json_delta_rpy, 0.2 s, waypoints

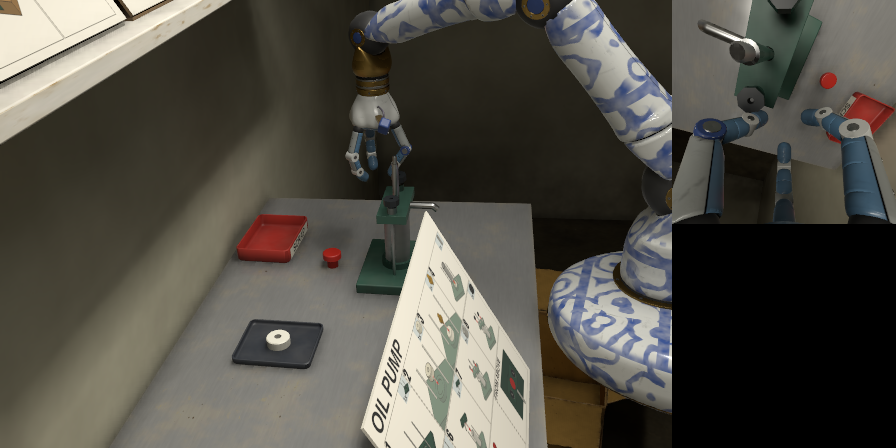R 572 -85 180, 0 1 -100, 100 4 0, 45, tips 0 -29 146, 27 15 146, -27 16 147. Base. Camera 116 1060 721, 38 -80 -47, -92 -40 -8

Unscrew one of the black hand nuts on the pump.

{"arm": {"position": {"x": 8.3, "y": 14.1, "z": -0.3}, "rotation": {"roll": 0.0, "pitch": -0.2, "yaw": -0.1}, "grip": 0.32, "thumb": {"thumb_x": 0.0, "thumb_y": -1.0, "thumb_z": 1.0}, "index": {"index_x": 0.1, "index_y": 0.0, "index_z": -0.1}, "middle": {"middle_x": 0.1, "middle_y": 0.0, "middle_z": 0.1}}, "base": {"forward": -0.1, "left": 0.0, "turn_left": 0.0}}
